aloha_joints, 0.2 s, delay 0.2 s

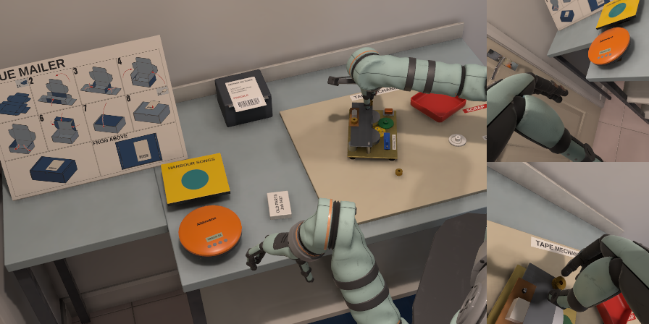R joints 13 48 -9 94 56 -126 140, 411 -514 66, 0 -1 -100, 3 -100 1, 12, tips 13 22 105, 13 57 105, 6 36 62. L joints 19 -6 -19 131 43 -146 73, 391 102 194, 0 0 -100, -100 0 0, 81, tips 13 10 103, 18 -89 104, 3 -89 105. Torso joints 329. Base. Camera 83 775 1222, 33 -62 -71, -92 -39 -8
[0.324, -0.099, -0.332, 2.288, 0.748, -2.552, 1.282, 1.00, 0.013, 0.010, 0.103, 0.018, -0.089, 0.104, 0.003, -0.089, 0.105, 0.235, 0.836, -0.155, 1.636, 0.978, -2.199, 2.436, 0.15, 0.013, 0.022, 0.105, 0.013, 0.057, 0.105, 0.006, 0.036, 0.062, 0.329, 0.000, 0.000, 0.000]

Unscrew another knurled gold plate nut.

[0.324, -0.099, -0.332, 2.288, 0.748, -2.552, 1.282, 1.00, 0.013, 0.010, 0.103, 0.018, -0.089, 0.104, 0.003, -0.089, 0.105, 0.230, 0.844, -0.158, 1.641, 0.976, -2.182, 2.418, 0.03, 0.013, 0.030, 0.105, 0.013, 0.051, 0.105, 0.006, 0.036, 0.062, 0.329, 0.000, 0.000, 0.000]
